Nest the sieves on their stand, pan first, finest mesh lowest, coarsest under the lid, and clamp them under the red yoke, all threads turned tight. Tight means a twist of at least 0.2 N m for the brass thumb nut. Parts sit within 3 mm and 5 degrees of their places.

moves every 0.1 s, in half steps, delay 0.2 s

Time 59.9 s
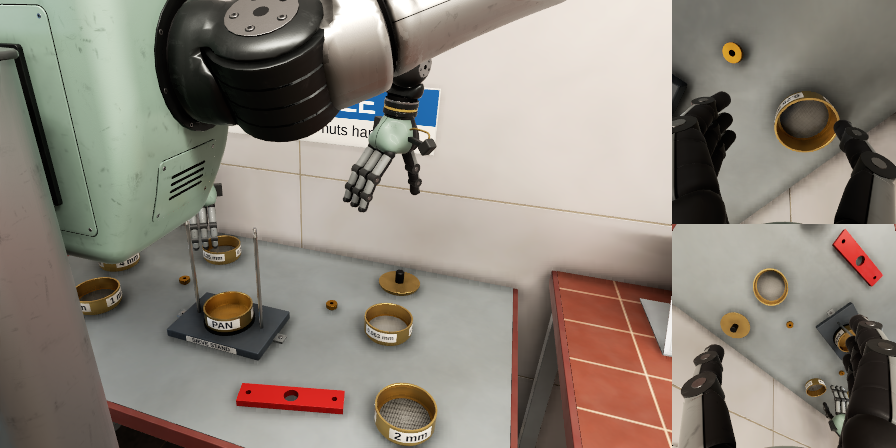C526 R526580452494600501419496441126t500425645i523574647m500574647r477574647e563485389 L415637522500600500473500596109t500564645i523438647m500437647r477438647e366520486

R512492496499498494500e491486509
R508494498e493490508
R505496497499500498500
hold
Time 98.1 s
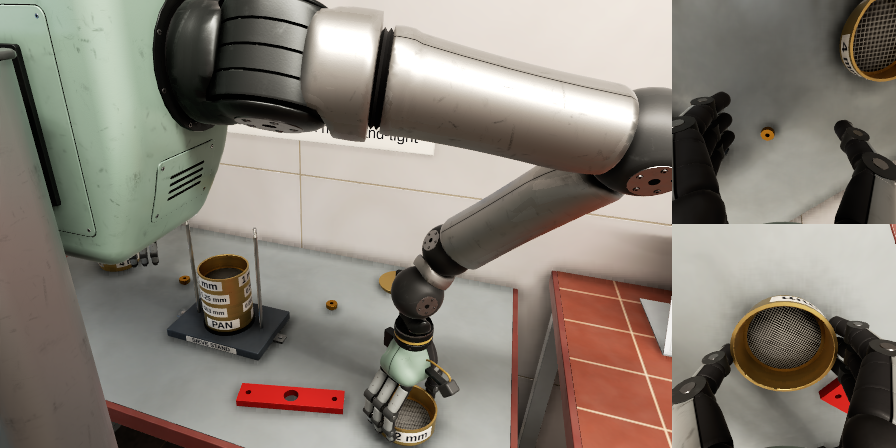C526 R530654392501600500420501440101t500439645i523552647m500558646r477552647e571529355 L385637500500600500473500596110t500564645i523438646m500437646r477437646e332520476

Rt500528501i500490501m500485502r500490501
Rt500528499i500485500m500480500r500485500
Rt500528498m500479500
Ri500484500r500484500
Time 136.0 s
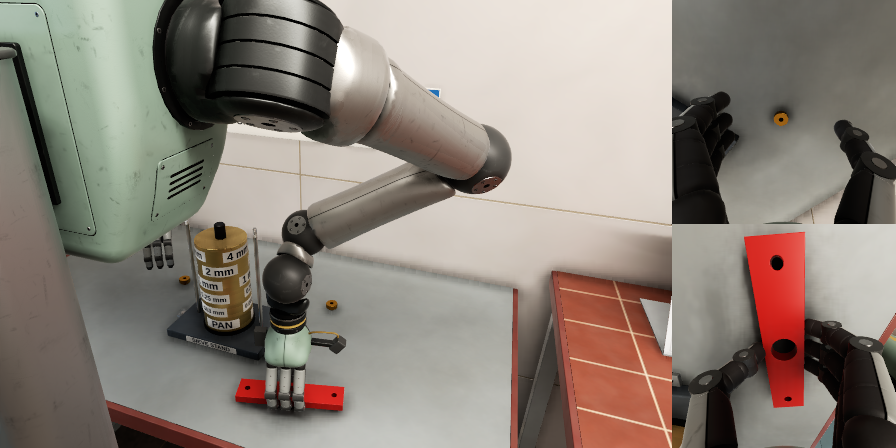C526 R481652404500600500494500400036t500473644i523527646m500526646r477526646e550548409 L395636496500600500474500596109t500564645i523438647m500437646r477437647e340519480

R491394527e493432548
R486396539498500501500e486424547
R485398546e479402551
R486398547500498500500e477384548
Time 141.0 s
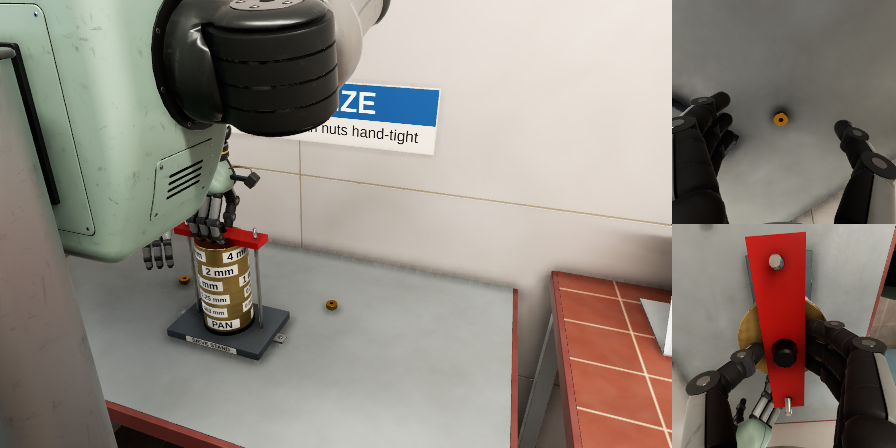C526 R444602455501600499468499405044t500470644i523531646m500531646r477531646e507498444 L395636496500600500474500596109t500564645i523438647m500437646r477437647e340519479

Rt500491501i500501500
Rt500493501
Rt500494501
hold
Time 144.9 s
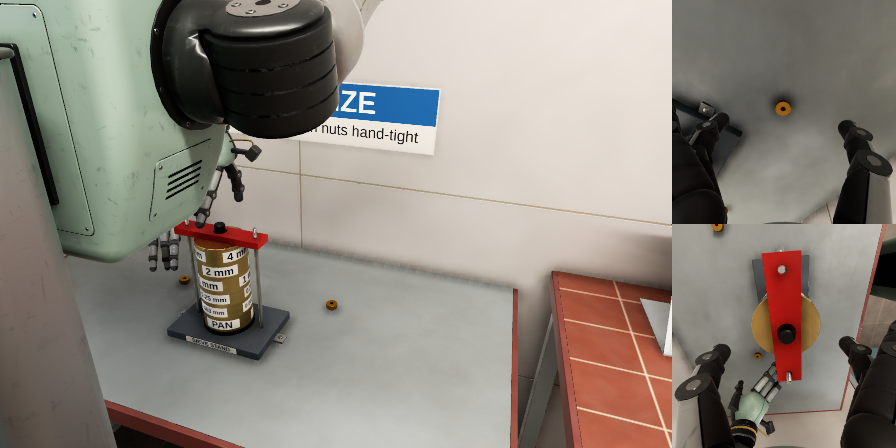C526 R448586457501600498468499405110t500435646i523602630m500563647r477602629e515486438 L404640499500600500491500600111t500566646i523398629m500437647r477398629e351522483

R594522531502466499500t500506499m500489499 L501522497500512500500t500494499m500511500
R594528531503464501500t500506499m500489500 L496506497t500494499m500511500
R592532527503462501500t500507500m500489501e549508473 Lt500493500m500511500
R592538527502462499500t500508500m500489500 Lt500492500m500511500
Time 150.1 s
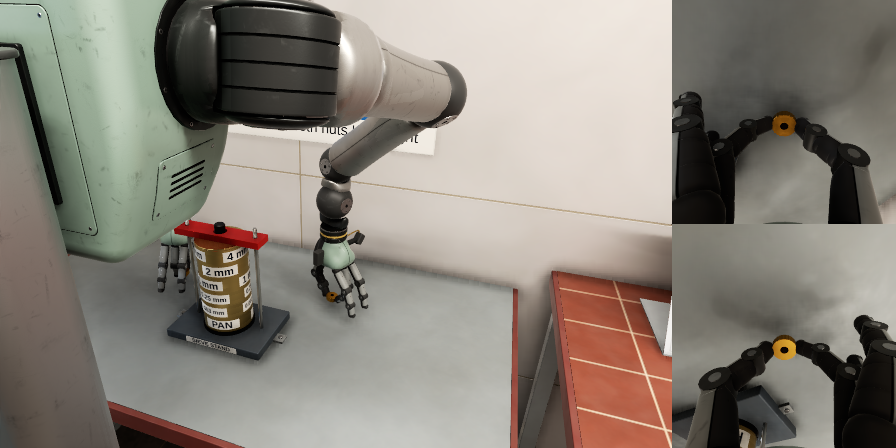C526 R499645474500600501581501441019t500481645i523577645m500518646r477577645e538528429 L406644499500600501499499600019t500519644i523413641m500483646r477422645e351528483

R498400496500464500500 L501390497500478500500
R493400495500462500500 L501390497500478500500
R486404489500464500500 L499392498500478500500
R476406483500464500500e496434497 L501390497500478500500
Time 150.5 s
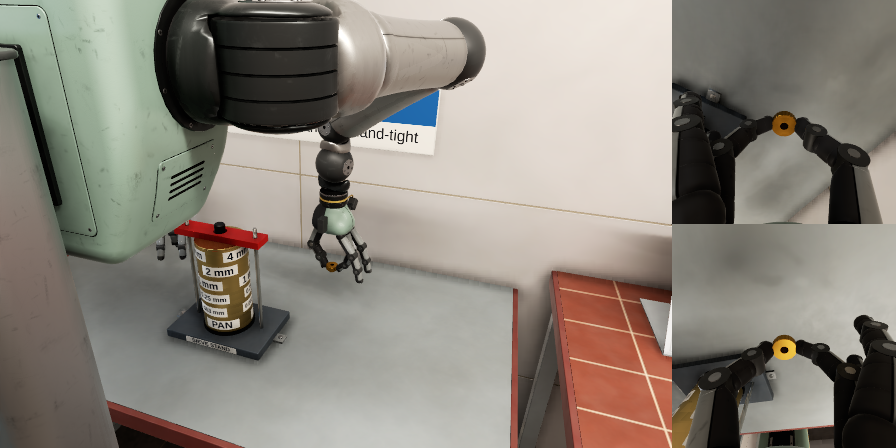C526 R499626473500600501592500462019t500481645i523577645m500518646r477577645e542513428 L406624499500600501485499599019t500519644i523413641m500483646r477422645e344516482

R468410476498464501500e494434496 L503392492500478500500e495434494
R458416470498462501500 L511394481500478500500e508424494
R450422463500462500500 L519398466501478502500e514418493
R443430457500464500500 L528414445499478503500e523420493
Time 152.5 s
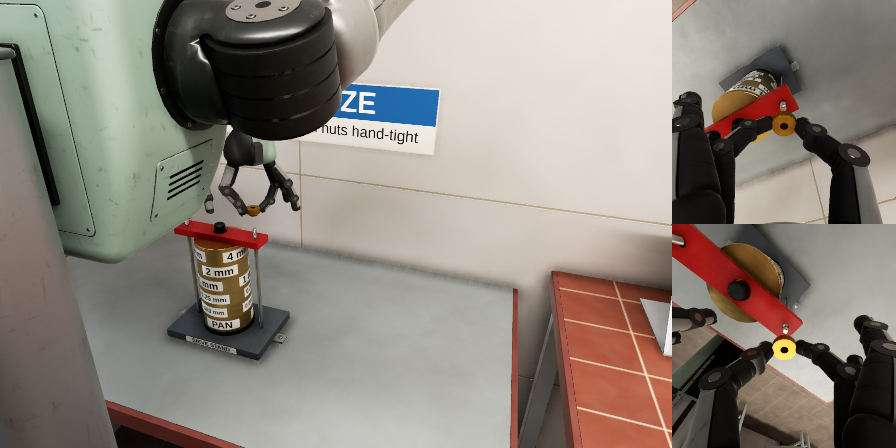C526 R462589448500600500590500544019t500481645i523577645m500518646r477577645e527485432 L425589461500600501440499580019t500519644i523413641m500483646r477422645e362488482

R501516497t500510496 L501514497t500490497
R500512496 L500510496
R500512496 L500512496
R499514498 L501514497e504506503
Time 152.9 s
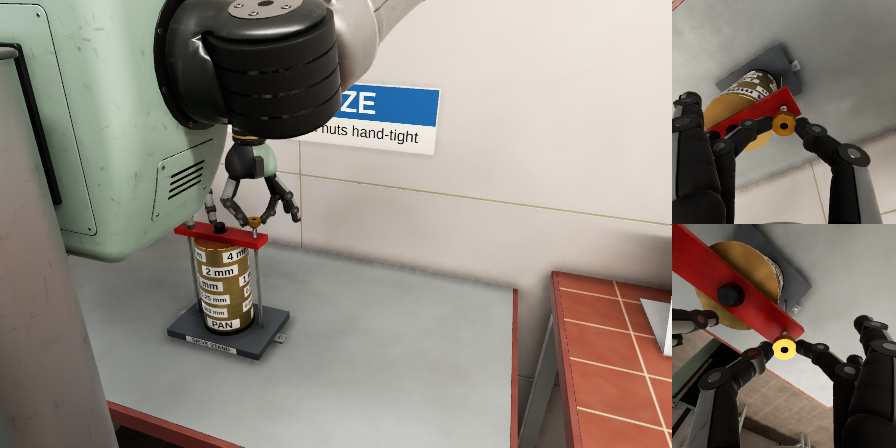C526 R462594449500600500590500544019t500481644i523577645m500518646r477577645e526488434 L425593462500600501440499580019t500519644i523413641m500483646r477422645e364491483

R499516498 L498520496m500515495e502506504
R499516498 L499520498
R499514498 L502514499
hold
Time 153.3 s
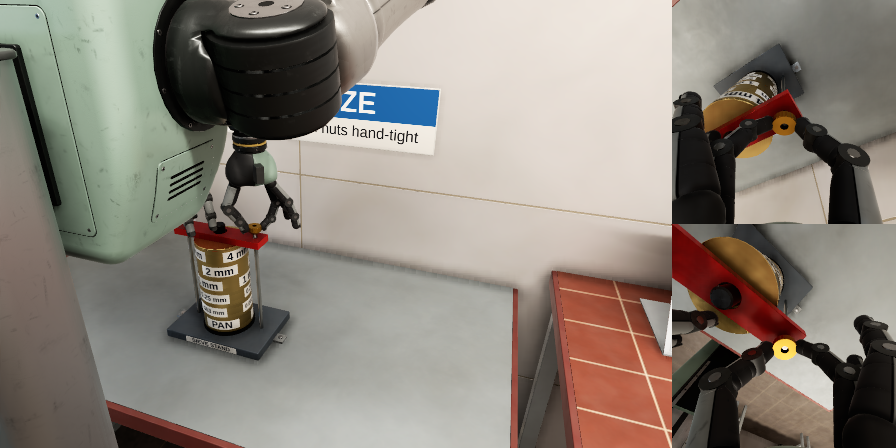C526 R462597449500600500590500544019t500481644i523577645m500518646r477577645e526491435 L425597462499600501440499580019t500519645i523413641m500483646r477422645e365493484

hold
L502504499
hold
R499502498500508500500 L502504499500506500500
R499502498500546500500 L502502499497544499500
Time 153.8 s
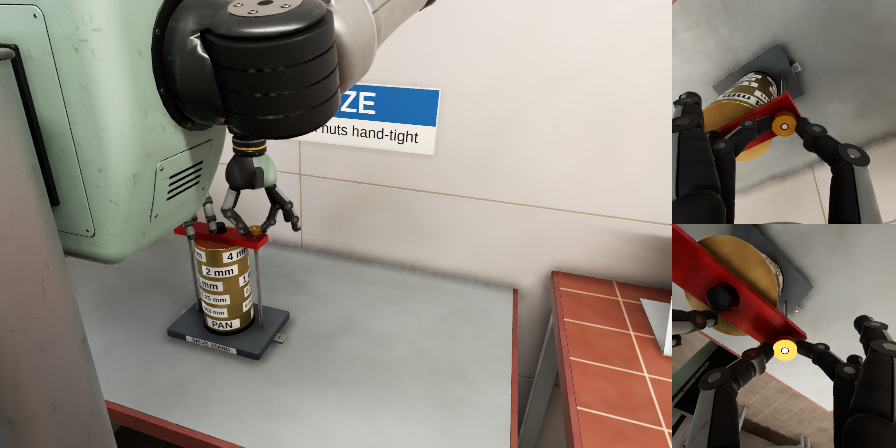C526 R462597449500600500590500544019t500482644i523577645m500518646r477577645e525491435 L425597461500600501440499580019t500519645i523413641m500483646r477422645e365493484

R500502500498586501500e507514501 L501502497497586499500
R500502500498606501500 L501502497497608499500
R500502500498610501500 L503502496500612500500e506490499
R500502500498610501500 L503502496500612500500
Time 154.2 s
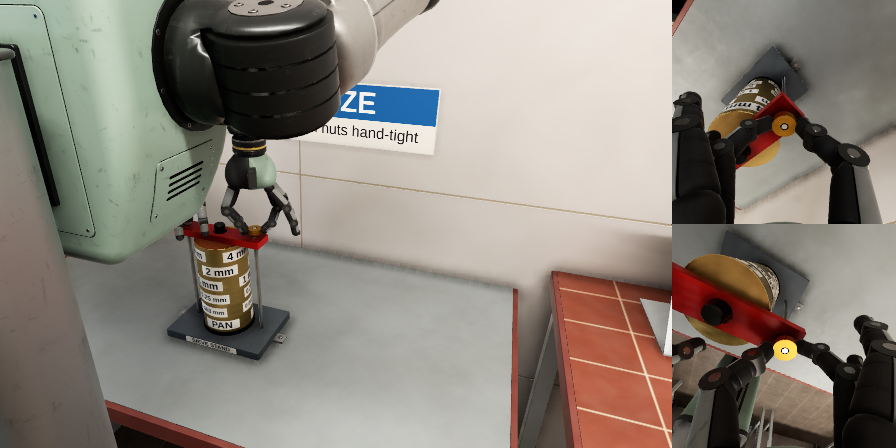C526 R462597449500600500600500503019t500481644i523577645m500518646r477577645e526493435 L425597461500600500478500598019t500519645i523413641m500483646r477422645e364492484

R500502500498612501500 L502502495500612500500
R500502500500610500500e504516500 L502502495500610500500e508490498
R500502500500612500500e496492500 L500502496498612501500
R500500500498610501500e497492499 L500502496498612501500
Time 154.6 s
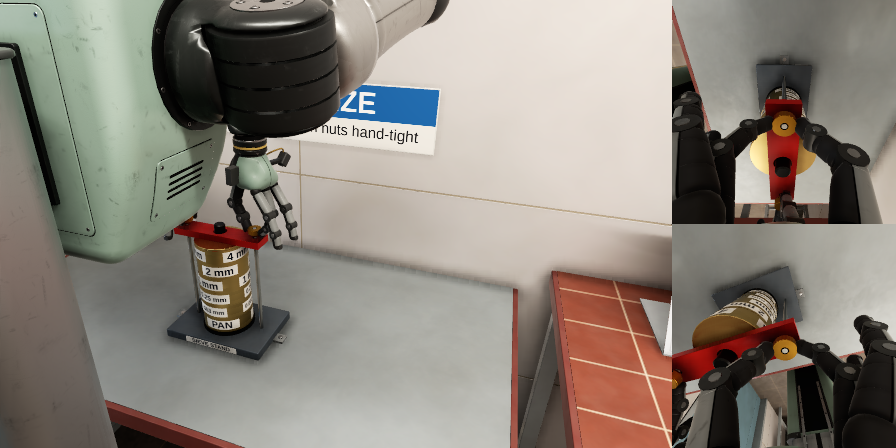C526 R462597449500600500563500422019t500482644i523577645m500519646r477577645e528497435 L425597461500600500565500576019t500519645i523413641m500483646r477422645e365490483

R503502501498610501500t500508498m500484494 L500502496500612500500
R503502501498612501500e506516499 L500502496500612500500
R502502499499610498500e498492501 L500502496498612501500
R500502500499612498500e492488502 L500502496498612501500
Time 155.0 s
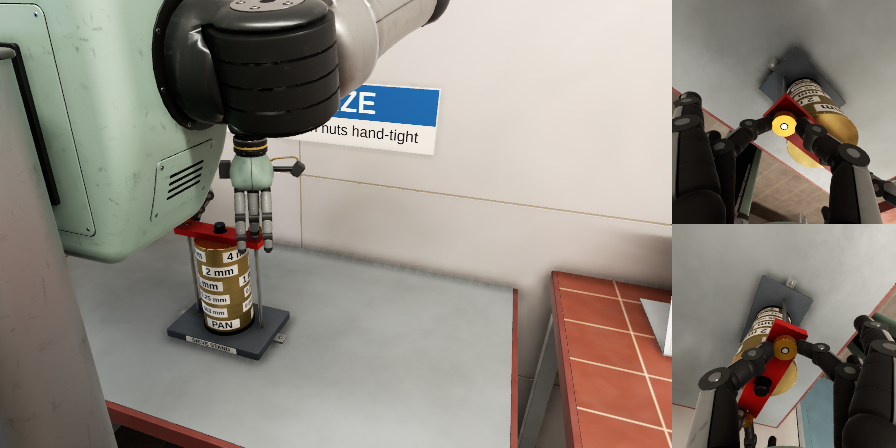C526 R462597449500600500497500400019t500482644i523577645m500519646r477577645e528497435 L425597461500600500599500514019t500519645i523413641m500483646r477422645e366487482

R502502499499610498500t500506498m500488496 L498502496498612501500t500493497m500511496
R502502499498612501500t500502499m500496499 L498502496498612501500t500498499m500504499e505488497
R502502499498596501500t500500499m500501500e502500499 L498502496498596501500t500501500m500499500
R500500500500520500500t500499500e493474499 L498502496500520500500
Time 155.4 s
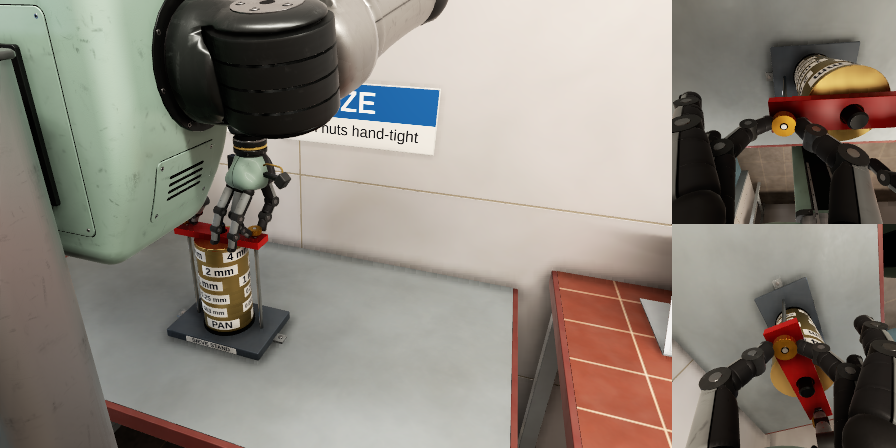C526 R462597449500600500425500434020t500481644i523577645m500519646r477577645e528497435 L425597461500600500577500437019t500519644i523413641m500483646r477422645e367485482

R499498498502440499500 L498500496500440500500t500501500
R499498498502402499500t500498500m500500499e488474499 L499498498500400500500t500501500m500500499
R499496498503394501500t500497500i500503499m500502500r500503499 L501496497502390499500t500503500m500498500
R501496497503394501500t500497500e499494498 L501496497502390499500t500503500e495508503
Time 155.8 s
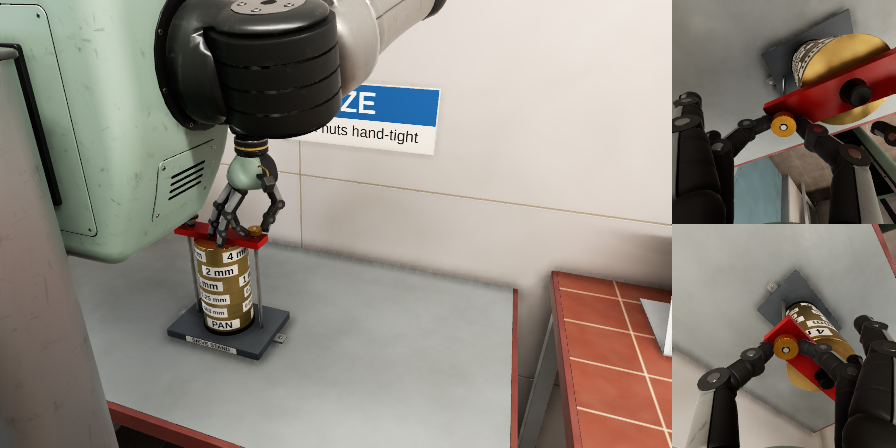C526 R462598449500600500427500431023t500480644i523577645m500521646r477577645e526492435 L425598461500600499580500440023t500521645i523413641m500481646r477422645e367486482

R501496497503392501500 L502496499500392500500
R501498497502392499500i500506497r500506497 L502496499500392500500t500501500i500496497m500499500r500493497
R499500498502392499500t500499500i500513492m500499500r500513493 L501498497500390500500i500492494m500499500r500484491e496512502
R498500496503392501500i500514492r500516490 L498500496502390499500i500491494r500485491
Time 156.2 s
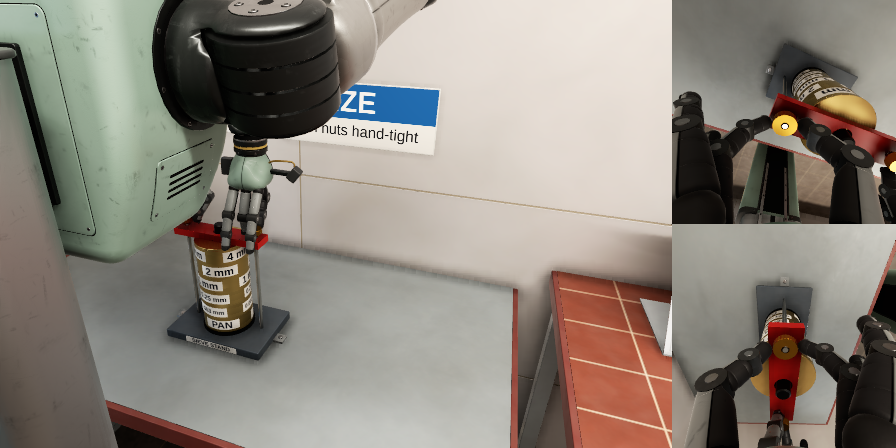C526 R462597449500600500499500400028t500477644i523580644m500523646r477580644e525490435 L425597461500600499599500516027t500524645i523413641m500479646r477422645e365488483

R498498496503392501500t500499500i500512492r500514490e492480497 L499498498503390501500i500490493m500499500r500487491
R501498497502392499500i500510493m500501500r500510492 L501498497500390500500i500492494r500490493
R501500497502392499500t500501500i500509493m500499500r500507494 L501500497500390500500t500499500i500494495m500501500r500491493e499512503
R499498498501392502500t500504500i500506495m500496500 L501500497500390500500t500496500m500505500
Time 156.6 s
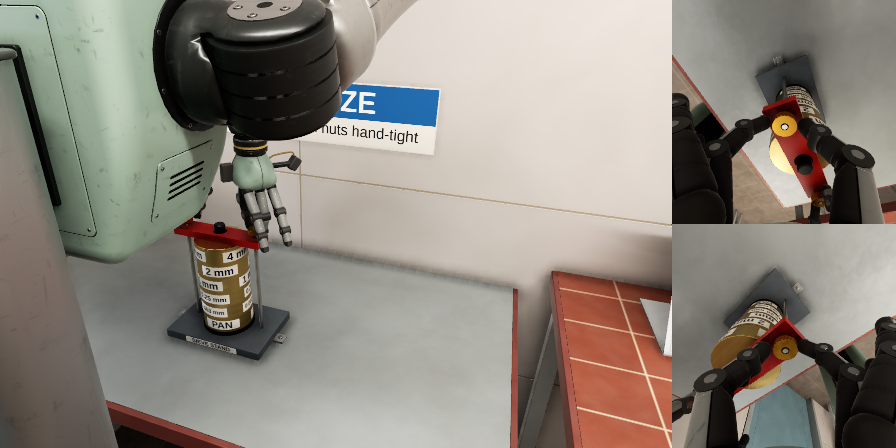C526 R462597449500600501571500430028t500477644i523595635m500522646r477597634e523486434 L425597461500600500555500583029t500524645i523401633m500478646r477405635e364490483

R500498496501394502500 L501498497500390500500
R499498498503394501500t500504500m500496500e486480498 L501498497500390500500t500496500m500505500e496510502
R499500498502408499500t500504500m500501500 L499500498501406502500t500501500m500501500
R500500496500482500500t500501500m500496499 L499500498501482502500t500496499i500501500m500506498r500499499
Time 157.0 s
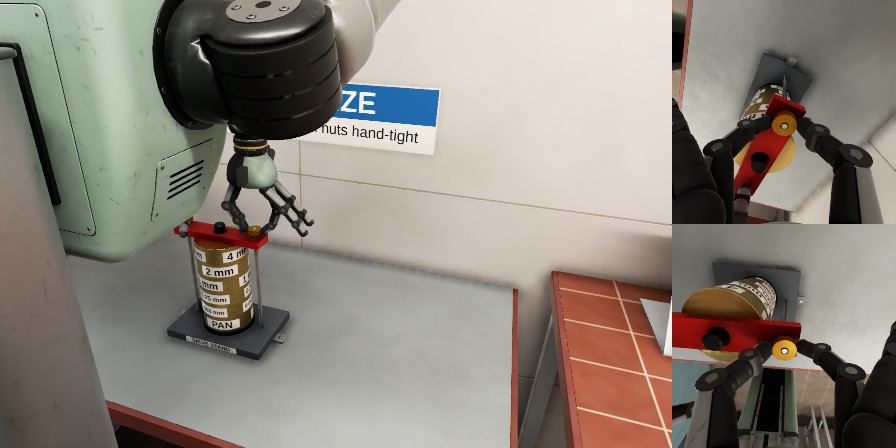C526 R462597449500600500600500502023t500479644i523602629m500520647r477602629e521482434 L425597461500600499476501597023t500522645i523398629m500481647r477399631e363493484

R502500495500562500500t500505498i500496503m500489496r500498502 L501500497500564500500t500492497i500504503m500513495r500502502
R503500496500602500500t500508497i500494505m500483494r500496504 L501498497500602500500t500489496i500507506m500517493r500506505e501486497
R501498497498608501500t500509497i500494505m500484494r500494505e512520501 L501498497500610500500t500491497i500506505r500507506
R499498498498610501500t500509497i500494505r500494505 L501498497500612500500t500490497i500505504r500507506
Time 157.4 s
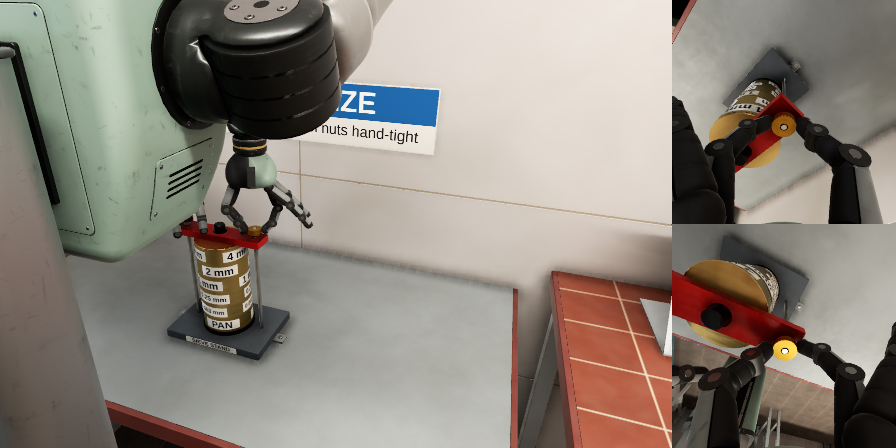C526 R462597449500600500600500498020t500481644i523600631m500518646r477601630e522483434 L425597461500600499480501598020t500520644i523403634m500483646r477401632e364492483

R499498498497608499500t500510497i500494505r500494505 L501498497499610498500i500504503r500506504
R499498498497610499500i500493505r500493505e508518503 L501498497499610498500i500504503r500504503e503488496
R499498498499610498500i500493504r500493504 L501498497500610500500t500491497r500504503
R499498498500610500500t500509497i500493504r500493504 L501498497500610500500
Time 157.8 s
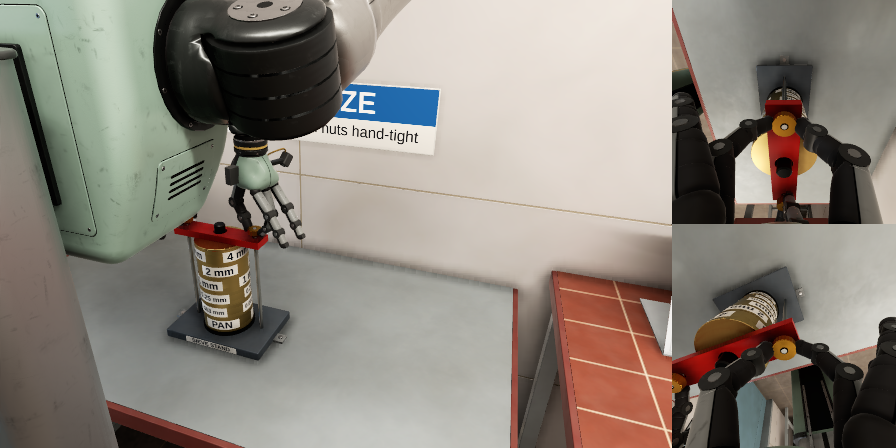C526 R462597449500600500559500419019t500481644i523592638m500518646r477593637e524487434 L425597461500600499567500574019t500519644i523409639m500483646r477409639e365490483

R499500498498610501500i500493504m500484494r500493504 L501498497500610500500r500501501
R499500498498608501500i500493504r500493504e507516501 L501498497500610500500e507486496
R499498498499610498500i500494503r500493504 L501498497500612500500
R499498498499610498500i500496502r500493503 L501498497500612500500
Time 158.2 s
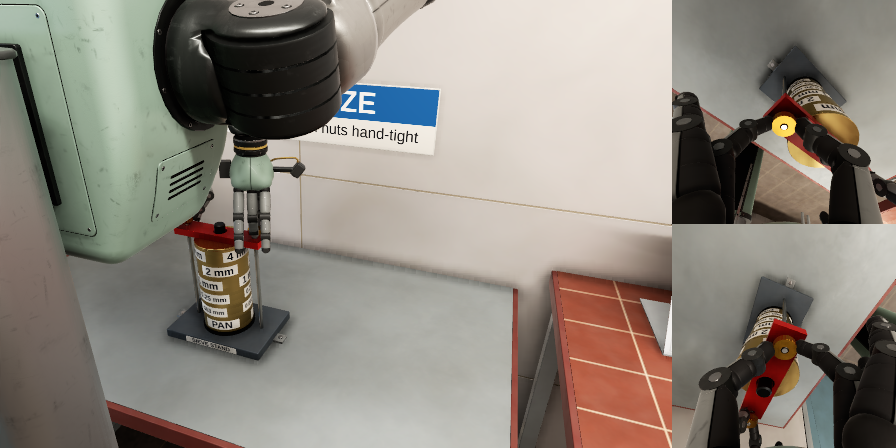C526 R462597449500600500492500400019t500482644i523585642m500518646r477586641e526491435 L425597461500600500599500512019t500519644i523411640m500483646r477412641e366487482

R500500500498610501500t500507498m500488496r500497502 L501498497500610500500t500493498m500512496e505488497
R500498500498608501500t500502499i500501500m500496499r500501499 L501498497500608500500t500498499m500504499r500499500
R500498500500594500500t500499500i500502499m500501500r500504498e503512501 L500498496500596500500t500501500m500499500
R500500500500518500500 L498498496500520500500
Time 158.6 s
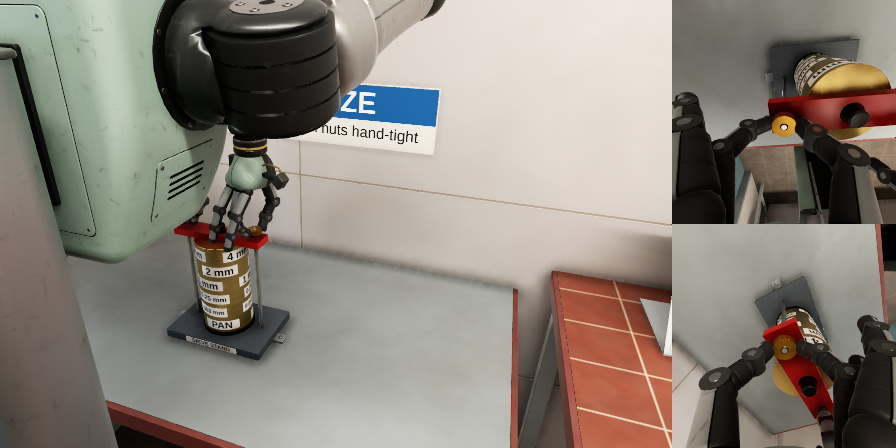C526 R462597449500600500421500438019t500482644i523580644m500519646r477579644e528496435 L425597462500600500576500435020t500520644i523411640m500482646r477412641e367485482

R499500498500436500500t500499500 L499498498500436500500t500501500
R499498498502398499500t500499500m500500499 L499500498500396500500t500501500m500500499e497510504
R498498496503390501500t500497500m500502500 L501500497500388500500t500502500m500499500
R502500495503390501500e492480497 L501498497500390500500t500502500
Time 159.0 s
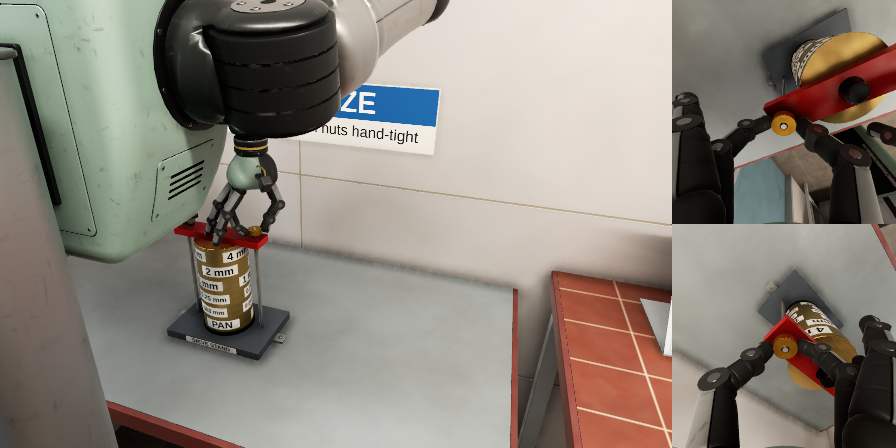C526 R462597449500600500424500435023t500480644i523582643m500521647r477583643e527494435 L425597461500600500578500438024t500521644i523411640m500480646r477412640e367485482

R501500497503392501500m500501500 L501498497500390500500m500499500
R501498497502390499500t500498500i500510494r500510494 L499498498500390500500i500496497m500499500r500496497e496510502
R499498498502390499500i500514492r500515491 L499500498500388500500i500495496r500495497
R499498498503392501500i500515490r500515490 L499500498503390501500i500495496r500495497
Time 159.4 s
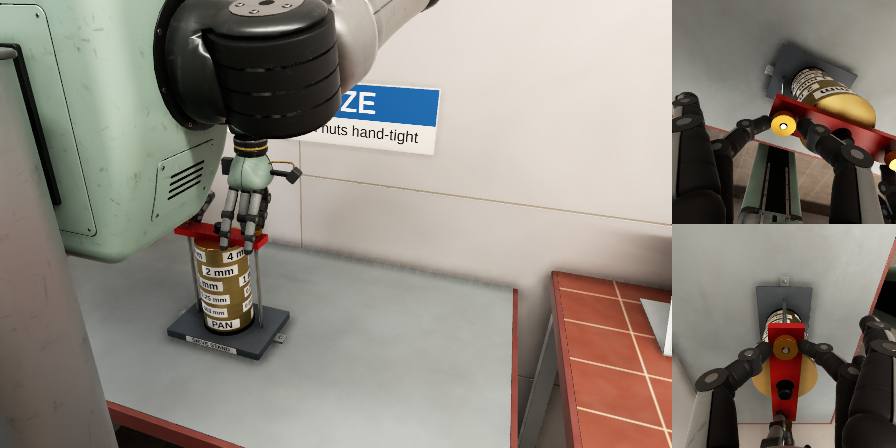C526 R462598449500600500496500400027t500478645i523582643m500522646r477583642e525490435 L425597461500600499599500516027t500523645i523410640m500479646r477412640e365488482

R499498498503392501500i500511492r500510492e492482497 L500498496503390501500m500499500r500493495
R501498497502390499500i500507494 L503498496500390500500i500489491r500493495
R500500496502390499500t500501500i500505496m500499500r500504496 L501498497500390500500t500499500i500488490m500501500r500492493e496510502
R499498498501392502500t500504500m500495500 L499498498500390500500t500496500m500504500
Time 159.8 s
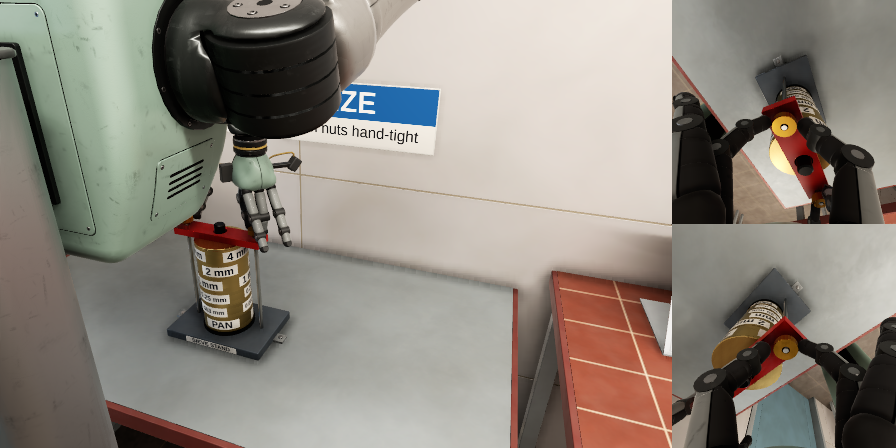C526 R462597449500600501570500429028t500476645i523599632m500523646r477598633e523486435 L425597461500600500555500583028t500523645i523409639m500478646r477404635e364491483

R501498497501390502500e489480496 L499498498502388499500
R501498497503392501500t500504500m500495500 L501500497500390500500t500496500m500504500
R501498497503406501500t500501500m500501500 L501500497500406500500t500499500m500502500e503508501
R500500496500482500500t500503499m500494498r500504496 L498500496501482502500t500495498i500498498m500508497r500499499
